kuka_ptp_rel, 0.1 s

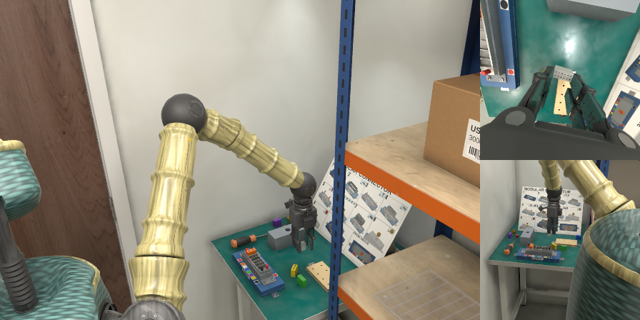R joints 133 7 -49 104 43 -46 95, 588 -662 102, 1 -1 -100, 19 -98 1, 31. Torso joints 562. Camera -611 -378 1009, 90 -6 -43, -10 -99 -6

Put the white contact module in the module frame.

PTP_REL {A1 1.04, A2 -2.13, A3 0.74, A4 1.97, A5 0.38, A6 0.13, A7 -0.52}
GRIP(1.4)
SET_torso({t1 -0.9})
